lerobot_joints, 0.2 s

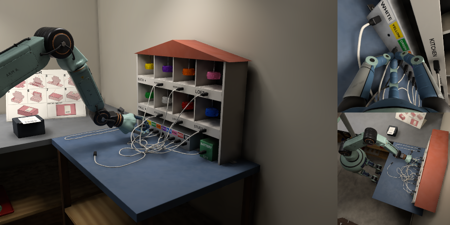R joints -16 45 98 22 -41 46, 690 152 42, 91 2 -41, 22 -86 46, 4, tips 0 -8 147, 10 5 147, -10 6 147. Torso joints 208. Base. Camera -17 -975 454, 58 78 -24, 80 -59 1
{"j1.pos": -16.1, "j2.pos": 45.1, "j3.pos": 98.1, "j4.pos": 22.4, "j5.pos": -41.0, "j6.pos": 46.2, "grip.pos": 3, "thumb_x.pos": 0.0, "thumb_y.pos": -8.0, "thumb_z.pos": 147.3, "index_x.pos": 9.7, "index_y.pos": 5.3, "index_z.pos": 146.8, "middle_x.pos": -10.1, "middle_y.pos": 5.7, "middle_z.pos": 147.0, "t1.pos": 208.0, "forward.pos": 0.0, "left.pos": 0.0, "turn_left.pos": 0.0}

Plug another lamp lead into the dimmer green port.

{"j1.pos": -15.8, "j2.pos": 45.8, "j3.pos": 96.2, "j4.pos": 22.5, "j5.pos": -39.8, "j6.pos": 45.8, "grip.pos": 0, "thumb_x.pos": 0.0, "thumb_y.pos": -7.7, "thumb_z.pos": 147.2, "index_x.pos": 5.2, "index_y.pos": 2.9, "index_z.pos": 146.8, "middle_x.pos": -9.3, "middle_y.pos": 5.8, "middle_z.pos": 146.8, "t1.pos": 208.0, "forward.pos": -0.1, "left.pos": 0.0, "turn_left.pos": 0.0}
